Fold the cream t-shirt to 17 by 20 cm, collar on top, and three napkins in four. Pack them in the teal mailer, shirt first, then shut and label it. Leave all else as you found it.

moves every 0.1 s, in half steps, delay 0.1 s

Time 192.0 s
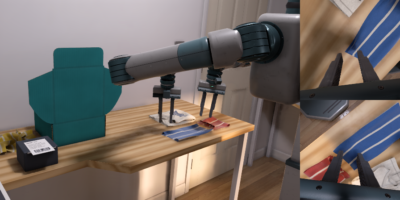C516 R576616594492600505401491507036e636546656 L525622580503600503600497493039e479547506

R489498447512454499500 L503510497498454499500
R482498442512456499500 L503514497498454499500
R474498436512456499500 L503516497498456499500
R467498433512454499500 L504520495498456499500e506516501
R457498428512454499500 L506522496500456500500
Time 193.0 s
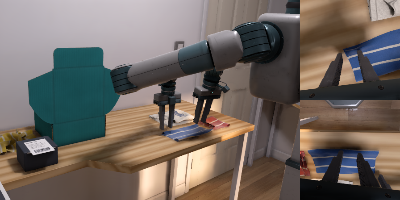C516 R563616569488598514417497445036e602543638 L526630579503600502584497554039e482555505

R475496472504482500500 L504510500500482500500
L504504500
hold
hold
hold
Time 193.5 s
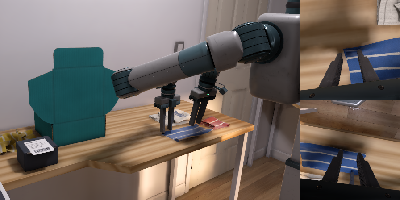C516 R557615563487598516425500434036e595541632 L526632579503600502576497564039e483558505

hold
L503510497499502502500
R503500499 L506522496
L506532496
L505530498
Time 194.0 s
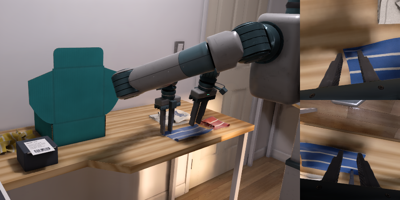C516 R557616563486598515425500434036e595541631 L527635579502600502577497564039e483559505

R503498499 L503520499
hold
hold
hold
hold
L504506502499500502496
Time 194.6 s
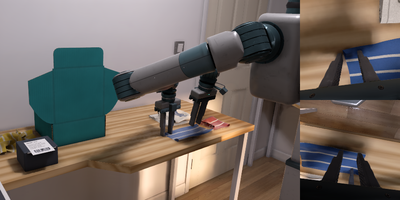C516 R557616563486598515425500434036e595541631 L527637579502600502577497564039e484561504

L504506502499500502493
L505506502
L504506502498500499495
L505506502
L504506502497500501497
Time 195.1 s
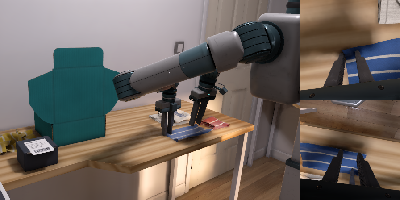C516 R557616563486598515425500434036e595541631 L527637580502600502577497564027e484561505

L505506502499500502500
L506506501499500502497
hold
L506506501500500500496
L505506502
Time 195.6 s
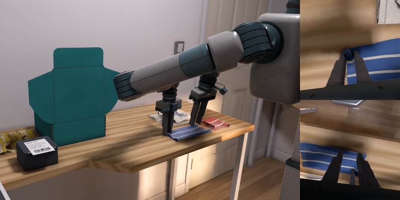C516 R557616563486598515425500434036e595541631 L528637580502600502577497564017e485561506

L505506502497500501497
hold
L505506502497500501496
L507506503
L506506501500500500497
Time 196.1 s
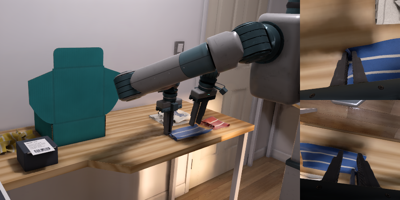C516 R557616563486598515425500434036e595541631 L529637581502600502577498564011e485561507

L508506501
L508506501500500500495
L507506503500500500495
L507506503
hold
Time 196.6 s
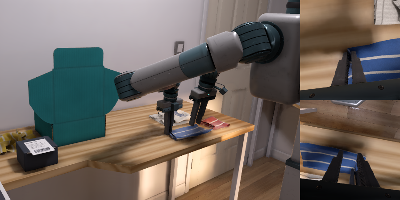C516 R557616563486598515425500434036e595541631 L529637581502600502577497564009e485561507

hold
hold
R490502498499500497500 L503504499494500495500
R478506495497500497500 L502502501488500492500
R466514493494500493500 L501498503480500487500
R459522493492500492500 L501496503476500485500
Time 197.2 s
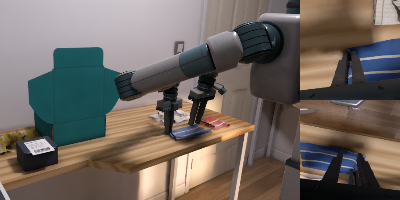C516 R556616563487598515425500434036e594541631 L529637581503600500577498564009e486561508

R457528494491500490500 L501494503473500481500
R456532496491500490500 L502492501473500481500
R460536497491500490500 L503492497473500481500
R463540499492500492500 L504492495475500482500
R466544502
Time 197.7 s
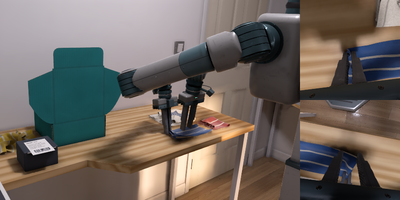C516 R547622562495599510425503434036e592544628 L529636582515597482577500564009e487560515

R469548506497500497500 L505494498
R475546506
R484536506 L503496499498500499500
R492522503
L502498501
